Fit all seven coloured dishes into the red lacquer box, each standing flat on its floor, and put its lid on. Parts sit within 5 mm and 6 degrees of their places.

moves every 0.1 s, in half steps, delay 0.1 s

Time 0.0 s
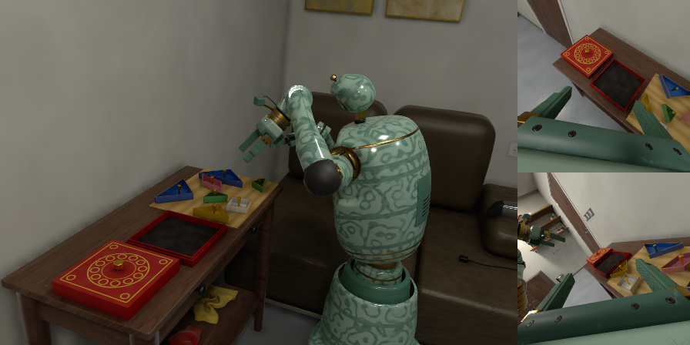C522 R526632654423507436441531574110e604672735 L494611557434573484487511599110e544602503

hold
R502494500e502484508 L502494498e508490498
R502482498e507452522 L504482498e524470495
R504468498502500502500e513424529 L506468498502500502500e534448494
R506454498e517408527 L506456498e536434494
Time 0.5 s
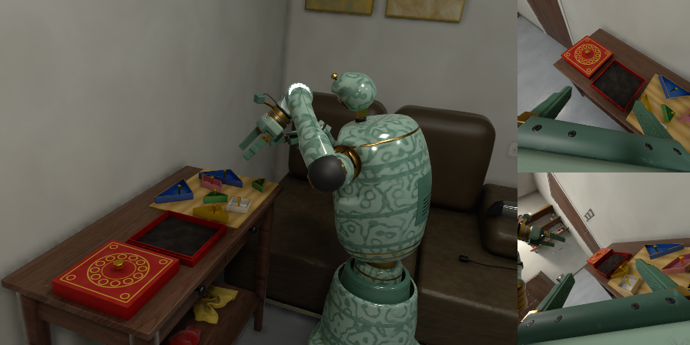C522 R526629653423507436441531575110e605668737 L494609557434573483487511599110e546600503

R504446498e515400523 L502448498e534426498
R502446500e513404519 L500446500e528426499
R500454500e515418511 L500452500e520436499
R500456500e516424507 L502454500e518438499
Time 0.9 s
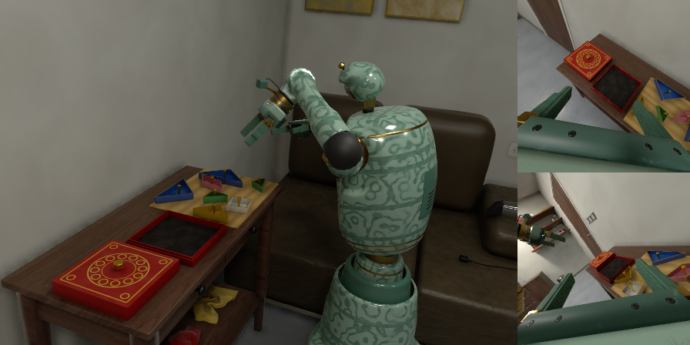C522 R527618653423507436441530575110e607647742 L495598557434573484487510599110e554584502

R500458500e516426505 L502456500e516440499
R502458500e516430503 L500458500e514442499
R500458502e516430503 L500460500e514442499
R500458502e516428503 L500460500e514440501
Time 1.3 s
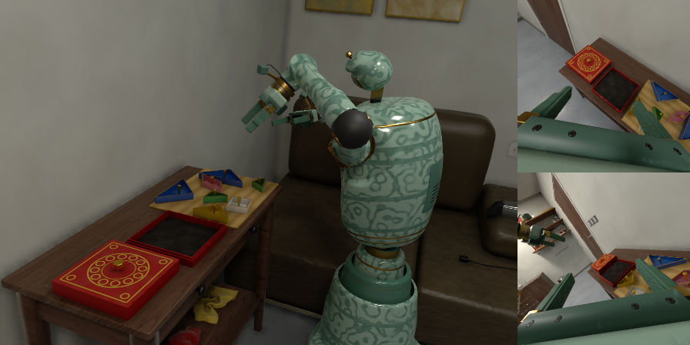C522 R527608653423507436441530575110e612627743 L495587557434573484487510599110e558567502

R500460500e514430501 L500458502e512440501
R500460500e514428501 L498458502e512438503
R500466502e514428501 L498466502e512438503
R500478502498500500500e514440501 L498478502e512448503
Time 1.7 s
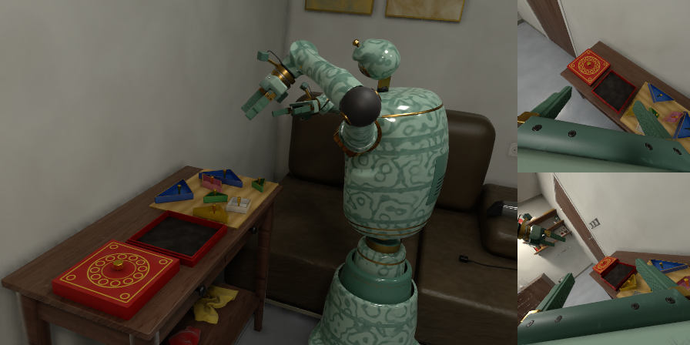C522 R527600653423507436441530575110e615612743 L494579557434573484487510599110e561553502

R500492500e506464502 Le510470502
R498500500e500486502 L498498500498500500500
Re498496502
hold
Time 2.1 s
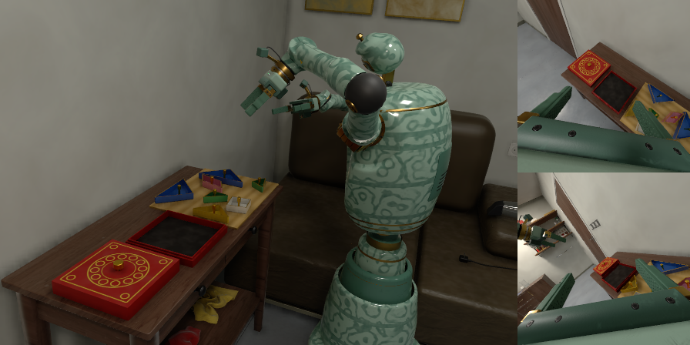C522 R526599654423506436441531574110e616607743 L494578557434573483487511599110e562549503

hold
R502496500
B500503501
B501509503
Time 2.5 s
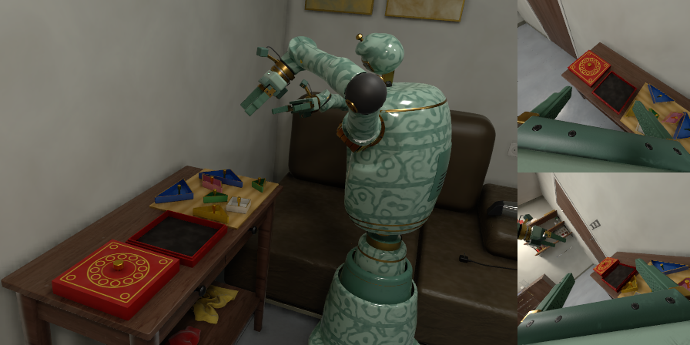C522 R526599654423506436441531574110e615607743 L494578557434573483487511599110e562549503

L500500498 B502515504
B503521506
B503527508
B504532509
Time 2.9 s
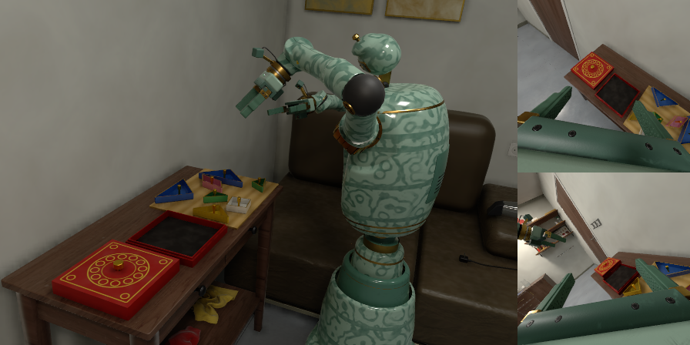C522 R521599647424506435440531573110e610607738 L490578550434573482485511598110e560549497

B504537511
B505542512
B505547514
B506551515
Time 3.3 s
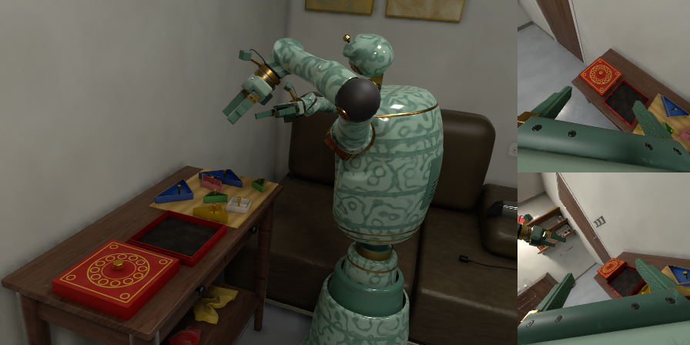C522 R510599630426506433437531571110e596607725 L482578532435573480482511598110e554549483

B506554516
B506556516
B506558517
B507560517
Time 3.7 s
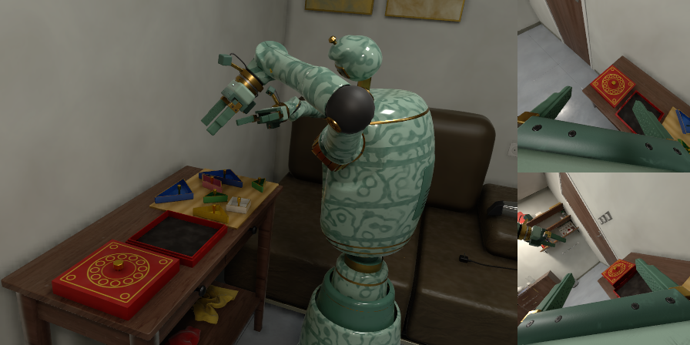C522 R494599605430506429434531568110e577607705 L471578506436573477477511597110e545549461

B507561518
B507561518
B506561518
B506560517
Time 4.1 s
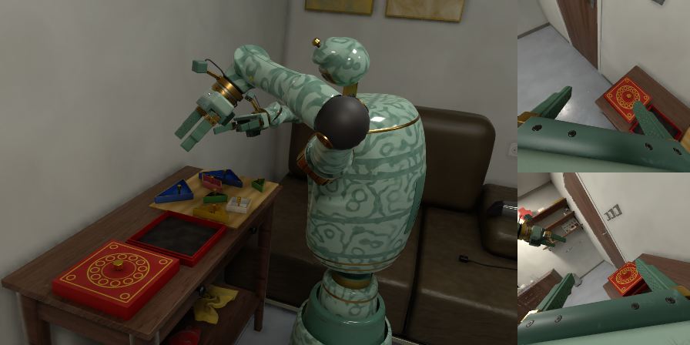C522 R478599576434506425430531565110e555607682 L461578476437573473472511595110e537549436

B506558517
B507555516
B506552515
B506549514
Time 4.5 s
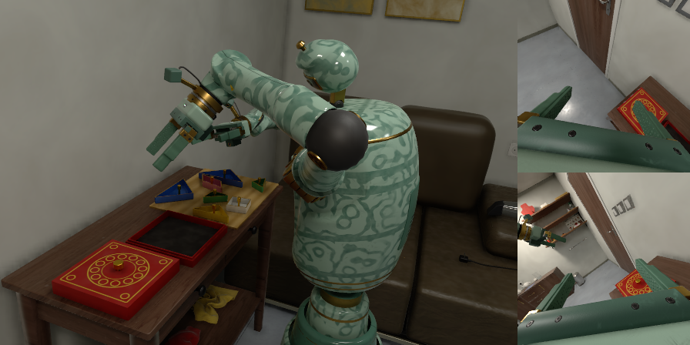C522 R465599549438506422427531561110e536607658 L452578448439573470467511594110e531549411

B505545513
B505541512
B504536510
B503530509
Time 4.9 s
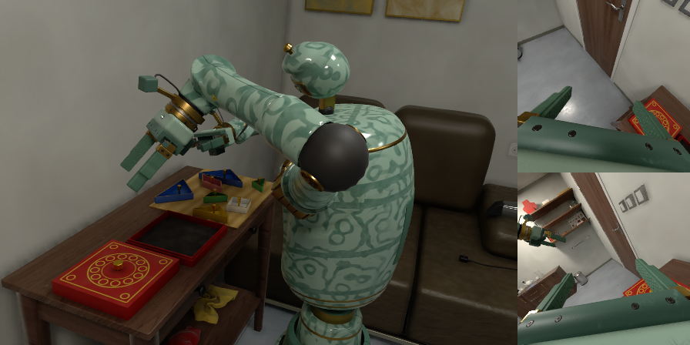C522 R456599528441506420425531558110e522607638 L447578426440573468464511593110e527549392

B503524507
B502519506
B502513504
B501506502
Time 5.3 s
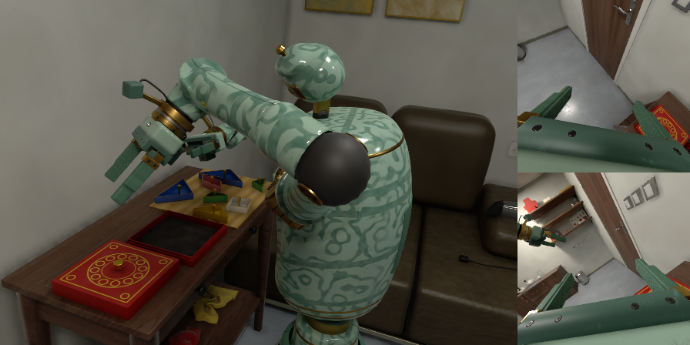C522 R451599516442506419424531557110e515607627 L445578415441573467462511592110e525549381

hold
hold
hold
hold
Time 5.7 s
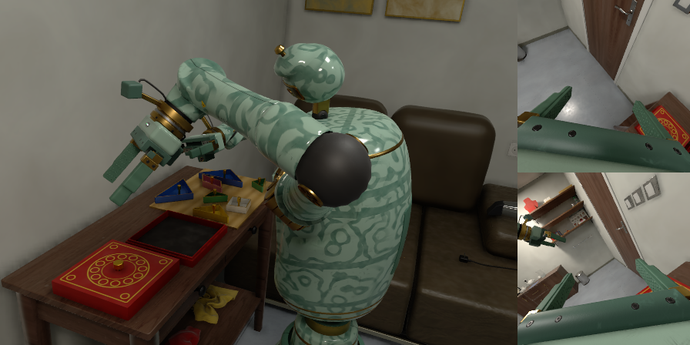C522 R451599516442506419424531556110e514607625 L445578415441573466462511592110e525549379

hold
hold
hold
E491499
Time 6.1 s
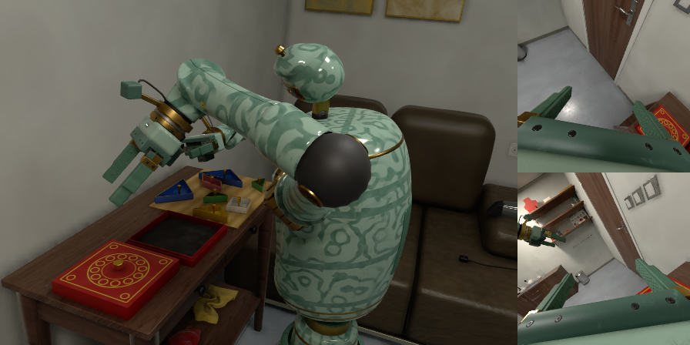C522 R451599516442506419424531556110e514607625 L445578414441573466462511592110e525549379

E468498
E435496
E401495
E376493
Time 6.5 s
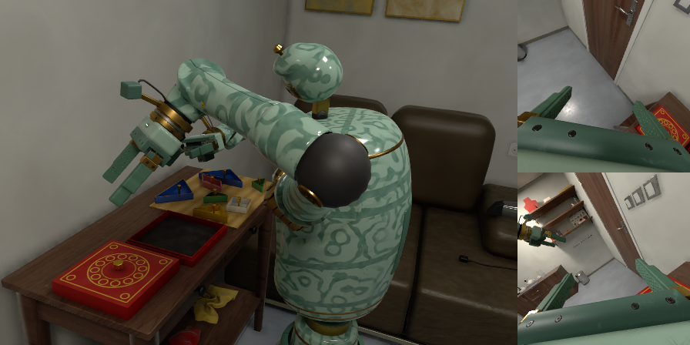C522 R451599516442506419424531556110e514607625 L445578414441573466462511592110e525549379

E363492
E364492
E379493
E408495
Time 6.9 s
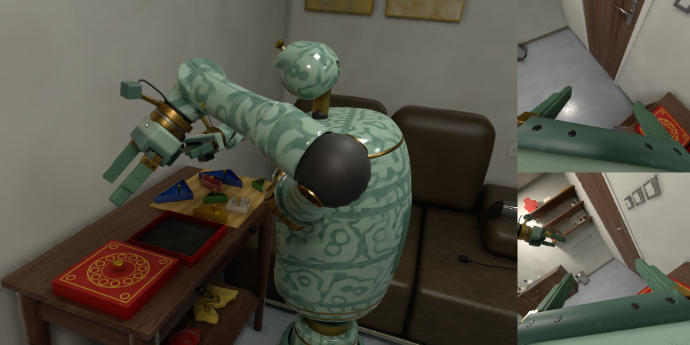C522 R451599516442506419424531556110e514607625 L445578414441573466462511592110e525549379

E444497
hold
hold
hold
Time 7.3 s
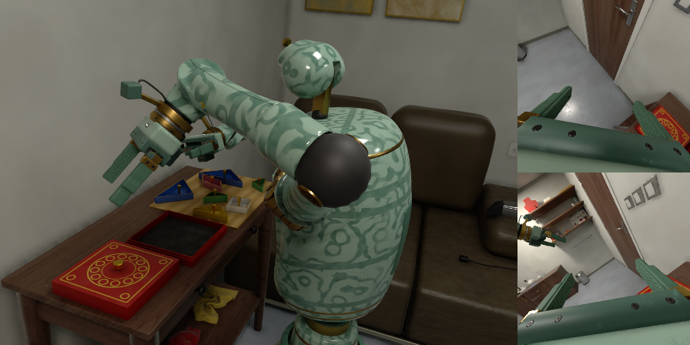C522 R451599516442506419424531556110e514607625 L445578414441573466462511592110e525549379

hold
hold
hold
R483518517502510496460 L496512501501514492460
R461540537505520491460 L491528505503530482460
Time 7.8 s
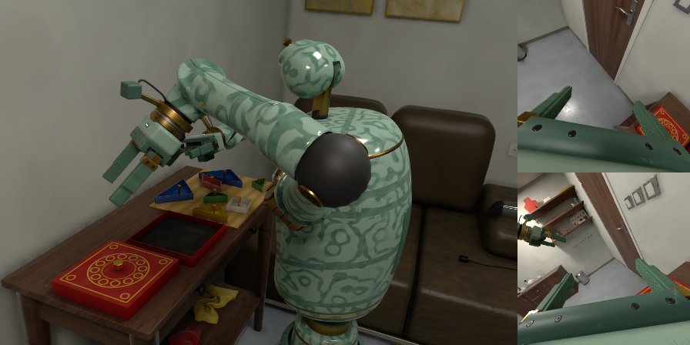C522 R451599516442506419424531557110e514607625 L444578414441574467463511592110e525549379

R440564556507530487460 L485544510507548477460
R431580574510540484500 L480554516511560473475
R430588588510546484500 L479556525514566473500
R433588598510550484500 L478556533516570479500
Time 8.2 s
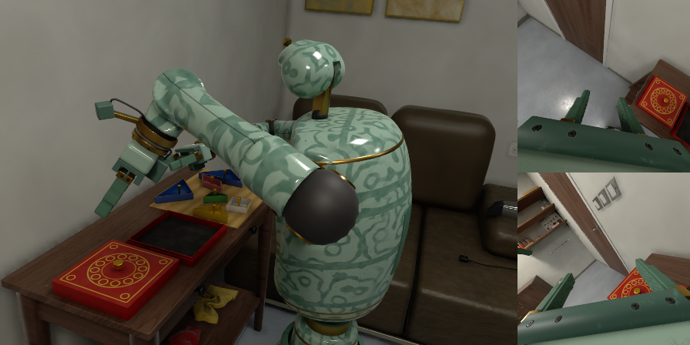C522 R436616532423519440448534578081e518615625 L440590418450587499509506599050e519563373

R441586605512552483460 L477556539520570484500
R449582611510554484470 L477554542524570488500
R455578619510556484500 L477554547526570494500
R463574626511558486500 L476554553530568499500
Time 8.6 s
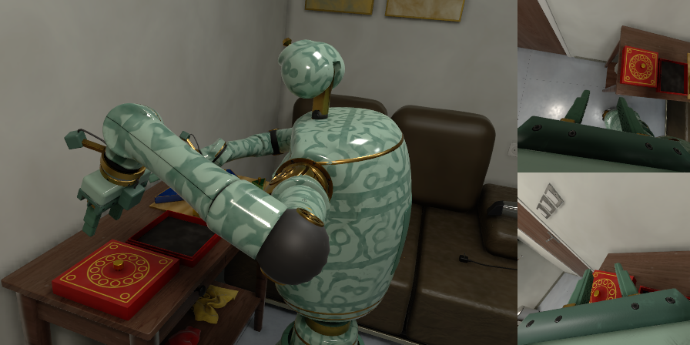C522 R425632552410531470480533592040e521621624 L436600426466588532553489584050e513572371

R471566632510562487500 L474554557535566505500
R482560636510564487500 L475554561540562514500
R491554638510564487500 L473552565543554522500
R501552641509564485500 L473550568546548525500
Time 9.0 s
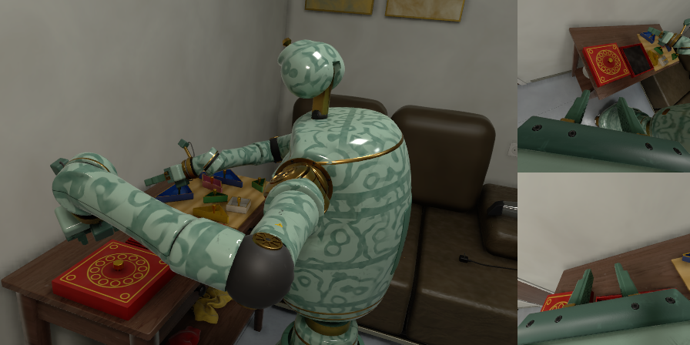C522 R419646581410541514526526593040e522627622 L430612439486573567586475544050e504581371

R511550643506566482500 L471550572547540529500
R519546641504566479500 L468552575548528533500
R530546638501564476500 L467550576549514538500
R538546636497564474500 L465550577547502539500
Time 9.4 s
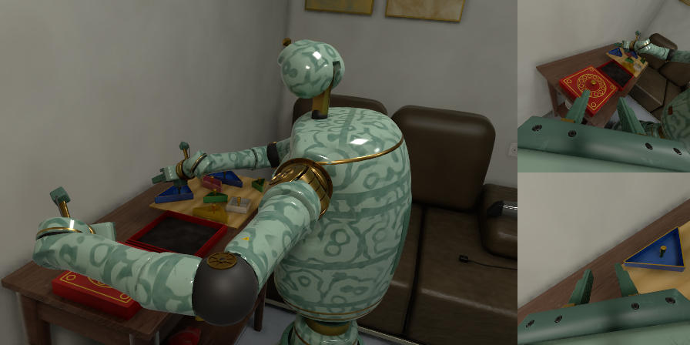C522 R421657611433551553568516571040e521631619 L424623456495541591598486512050e493591374

R548544629490562472500 L461552578542486538500
R551542613486558473500 L453556579536472535500
R541532582486544480500 L452558575524458527500
R530520550488530489500 L455558565514450517500
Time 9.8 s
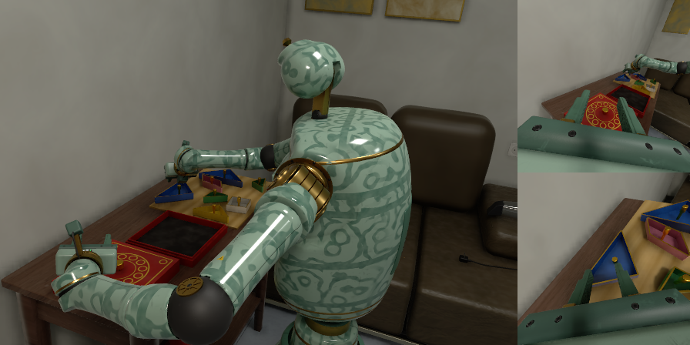C522 R430667637472566570594503535040e518632615 L414634473476509597597507524050e485605379

R519510526492518493500 L463550553503450503500
R511504514496510495500 L472542541495454491500
R505500509 L480532532490458482500
R501500504499502498500 L487524526485464476500
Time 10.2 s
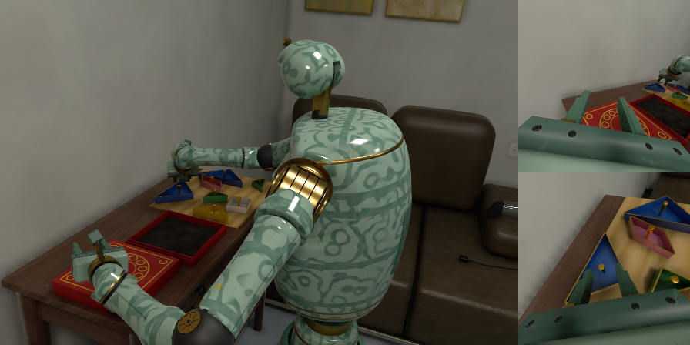C522 R434669643483570569597500524040e515632614 L406645484444508583583507555050e485624386

R501500502 L495514519480470472500
L503512513475474469500
L514510504469482466500e462474510
L524508498467490462500
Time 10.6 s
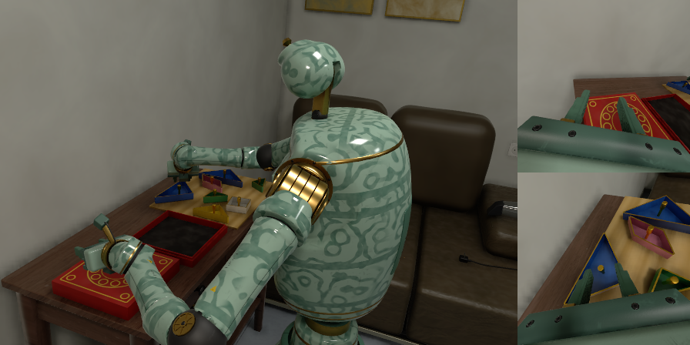C522 R434669643484571569597499523040e515631614 L405649488433534566570500571050e482628390

L533502494465498464500
L538496490467504465500
L535494489473508473500
L525492493482510481500
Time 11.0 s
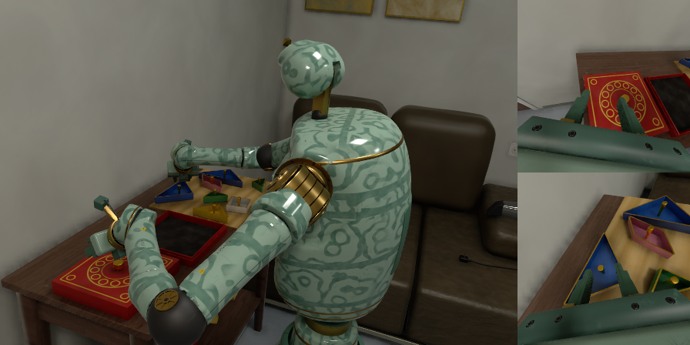C522 R434669643484571569597500523040e515631614 L413649486447566553571501571050e473618392

L515494496491506489500
hold
hold
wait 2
L500498500
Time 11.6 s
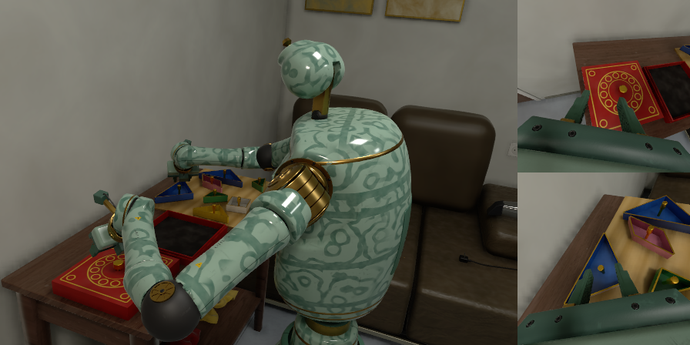C522 R434669643484571569597500523040e515631614 L415649486451571551572500569050e472616392

R502498499
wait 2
R501498502
hold
R501500502
R495506509
R490514519
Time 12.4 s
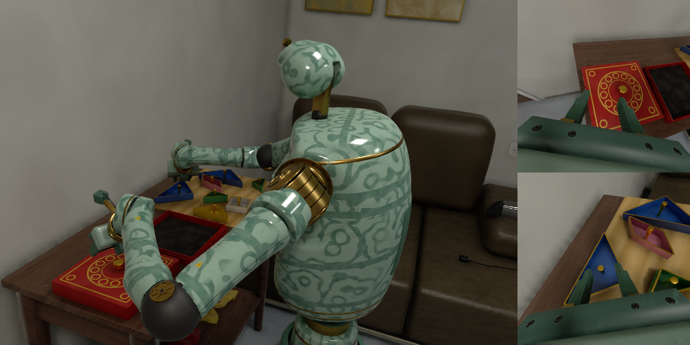C522 R434670643484571569597500523040e515631614 L415649486451571551572500569050e472616392

R488522523
R489528522500500503500
R491528515
R495524509
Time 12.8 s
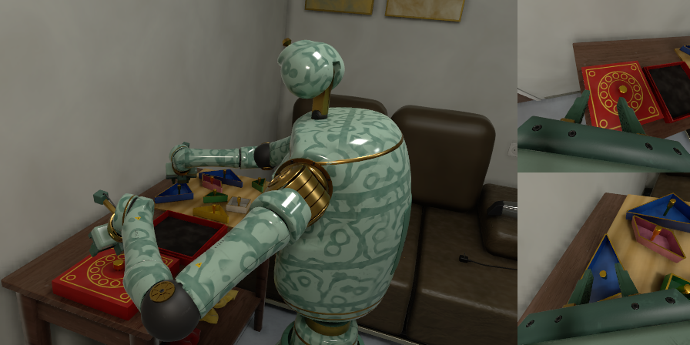C522 R431674648484571569597500523040e513630613 L415649486451571551572500569050e472616392

R498518504
R500512500
R502506499
hold
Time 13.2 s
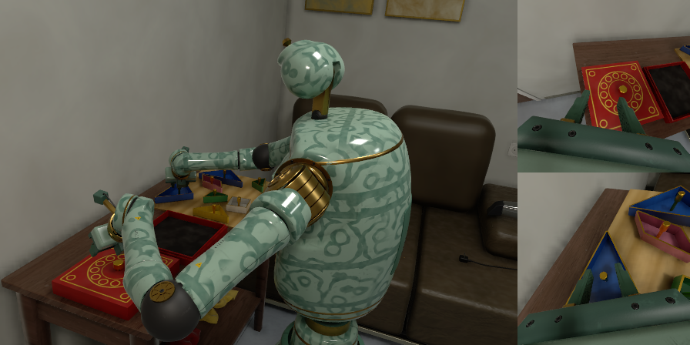C522 R430678649483571569597500523040e512631612 L415649486451571551572500569050e472616392

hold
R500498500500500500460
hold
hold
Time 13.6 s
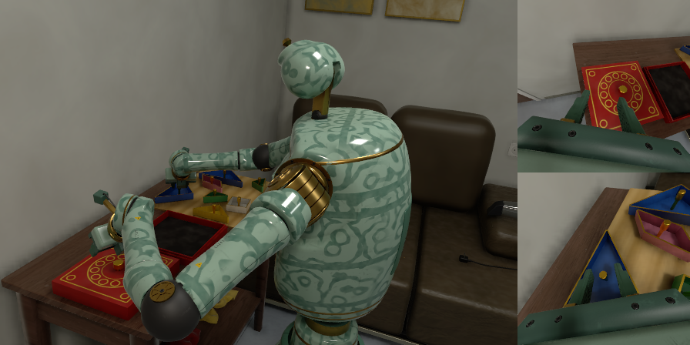C522 R430679649483571569597501523023e512631612 L415649486451571551572500569050e472616392

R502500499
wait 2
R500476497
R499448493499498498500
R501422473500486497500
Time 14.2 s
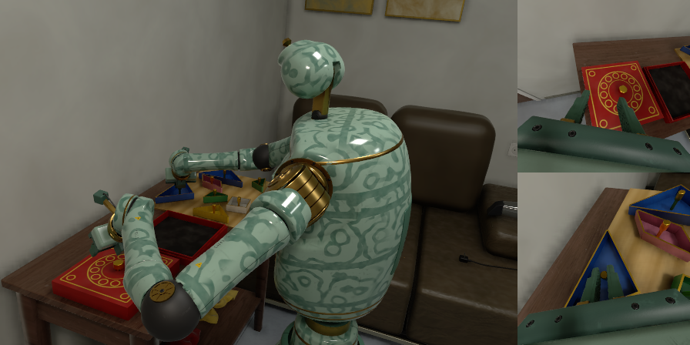C522 R430677649483571569597501523013e512631612 L415649486451571551572500569050e472616392

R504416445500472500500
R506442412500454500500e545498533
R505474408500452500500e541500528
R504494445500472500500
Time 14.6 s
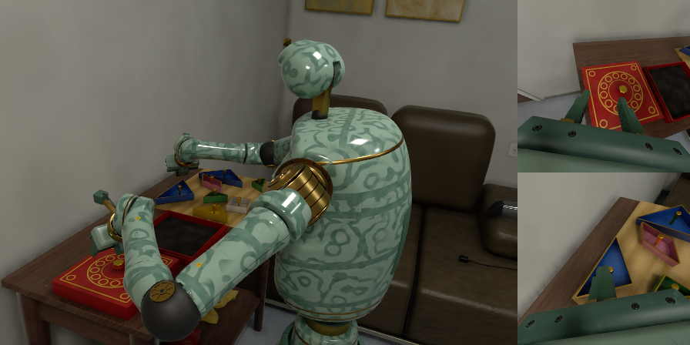C522 R431662637470571564590500543000e519629618 L415649486451571551572500569050e472616392

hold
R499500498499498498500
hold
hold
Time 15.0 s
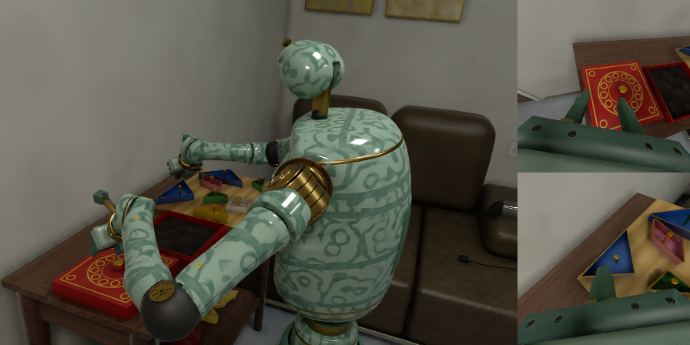C522 R431661630462571559584500554000e521629620 L415649486451571551572500569050e472616392

R501498502500500500540
R504498517500504500500
R508502535500506500500
R511520548500508500500
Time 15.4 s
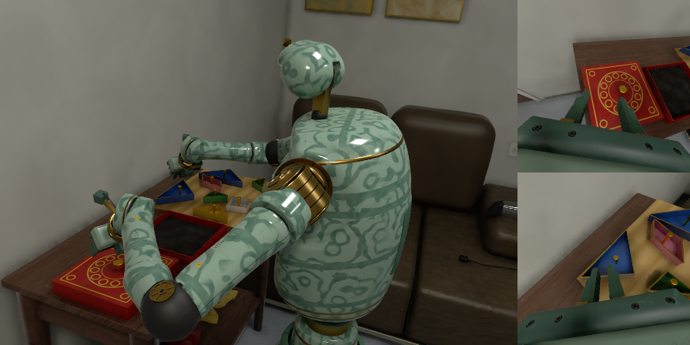C522 R431661632463571560585500553030e521629620 L415649486451571551572500569050e472616392

R512534552501510502500
R508536535
R504528515
R503518503
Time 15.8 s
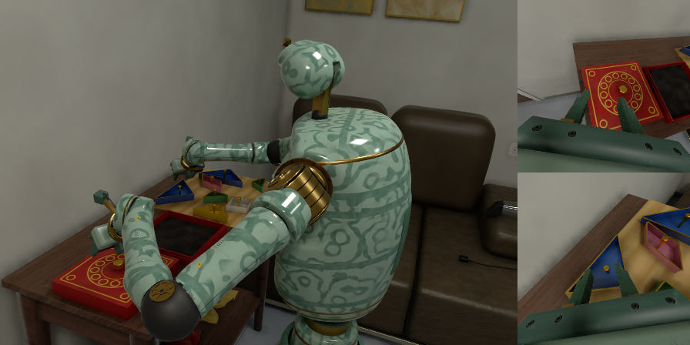C522 R433667641466571562588500548040e523629621 L415649486451571551572500569050e472616392

R501512502
hold
R502502499
hold
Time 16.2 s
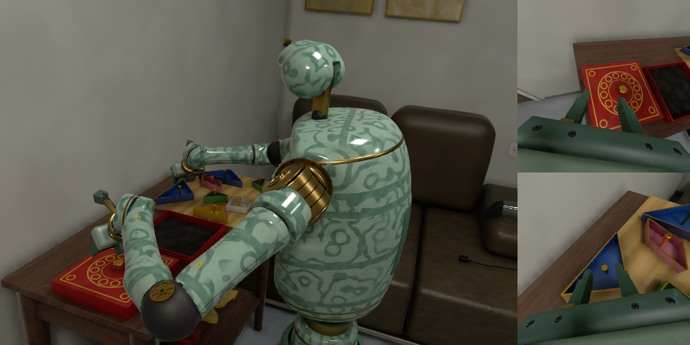C522 R433670642466571562588500548040e524630621 L415649486451571551572500569050e472616392

hold
hold
R493510513500502500500
R487522526
R489530524
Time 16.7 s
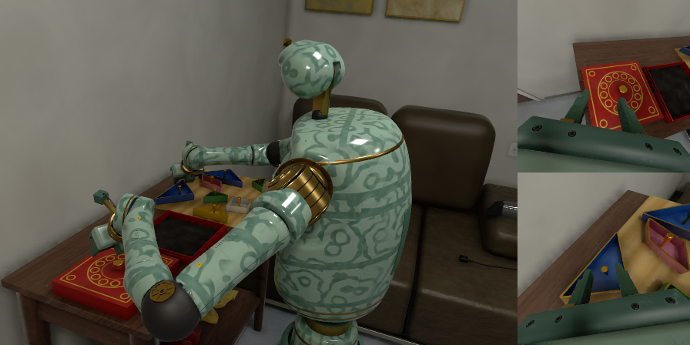C522 R432672644466571562588500547040e523630621 L415649486451571551572500569050e472616392

R494532518502500499500
R498526507
R498518501500500500500
hold
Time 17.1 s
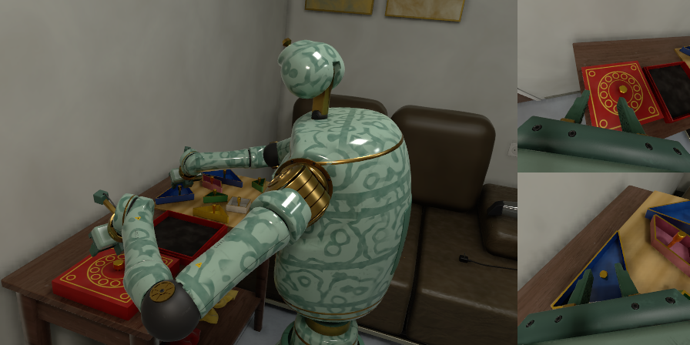C522 R431678647467571563588499547040e521631619 L415649486451571551572500569050e472616392

hold
hold
R502500499500500500460
hold
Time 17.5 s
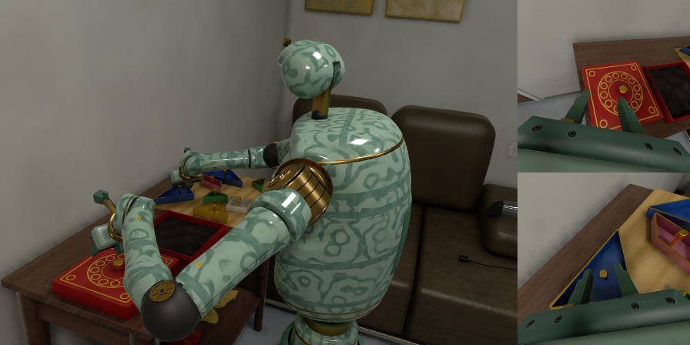C522 R431679647467571563588499547038e521631619 L415649486451571551572500569050e472616392

hold
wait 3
R500474500
R500446497498496501500
R500422474498484501500
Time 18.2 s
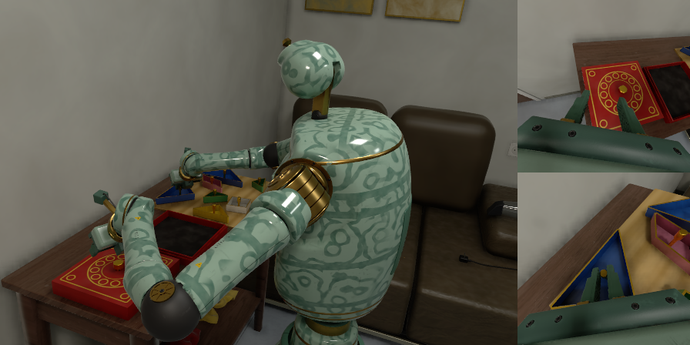C522 R431678647467571562588499547013e521631619 L415649486451571551572500569050e472616392

R501416445500472500500
R503438412500456500500
R503468387500442500500
R506488374500436500500
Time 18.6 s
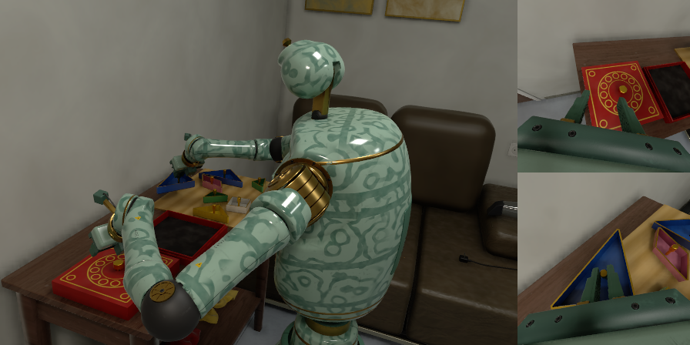C522 R431662636455571554577500564013e527627624 L415649486451571551572500569050e472616392

R506496371500436500500
R508498370498434501500
R509500369498434501500
R511500367500434500500
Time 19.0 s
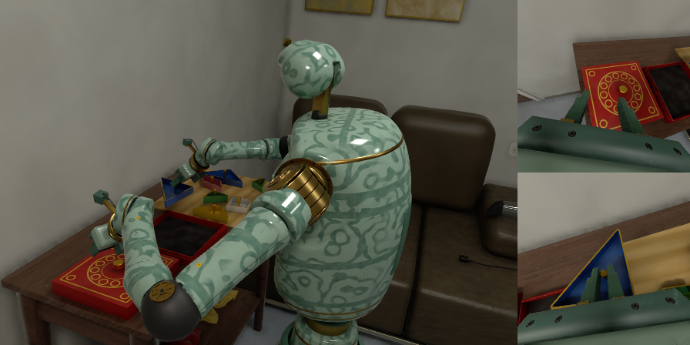C522 R433661608435571527538500592013e533626627 L415649486451571551572500569050e472616392

R512500366500434500500
R514500368497434500500
R515504369497436500500
R514516375498438501500
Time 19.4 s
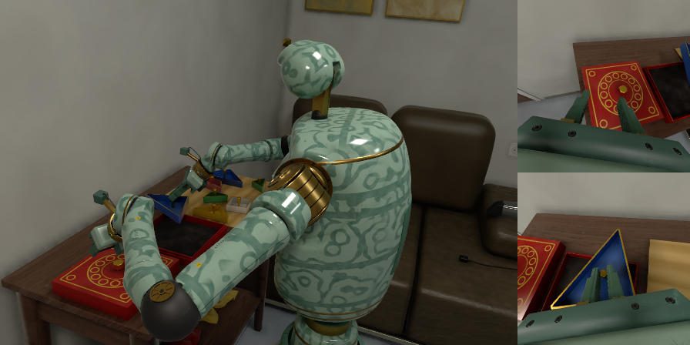C522 R435661581430571494491500600013e532626627 L415649486451571551572500569050e472616392

R516530389498446501500
R511538432498466501500
R506536472500486500500
R502526493
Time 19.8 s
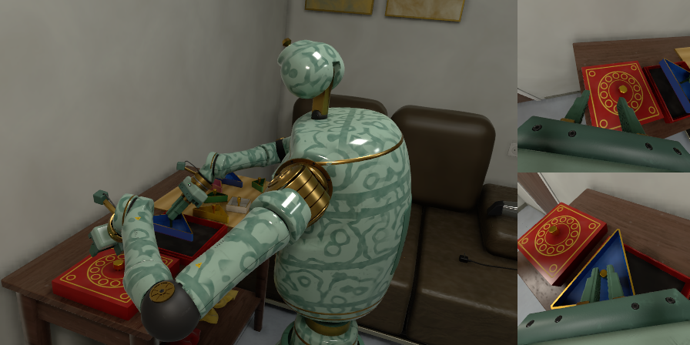C522 R438667559437571469456500590013e528629624 L415649486451571551572500569050e472616392

R502516499
R502508499
hold
hold
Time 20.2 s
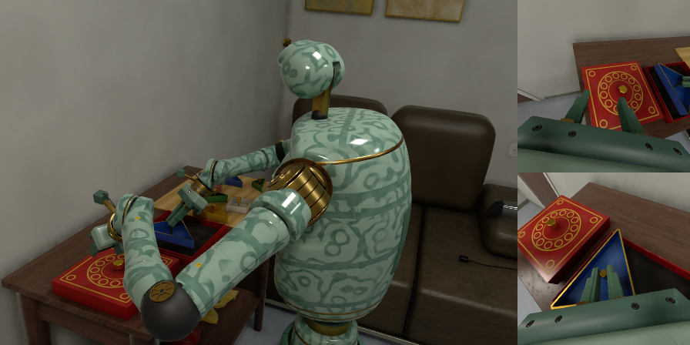C522 R438671558437571468454500589013e528630623 L415649486451571551572500569050e472616392

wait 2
R498498488
R495500475
R494500474
R496500480498502501500
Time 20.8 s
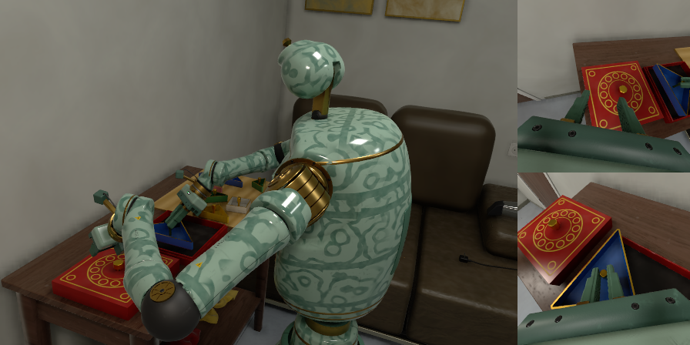C522 R438672556437571468454500589013e527632622 L415649486451571551572500569050e472616392

R498504488
R502512496500500500500
R502520499
R500524497
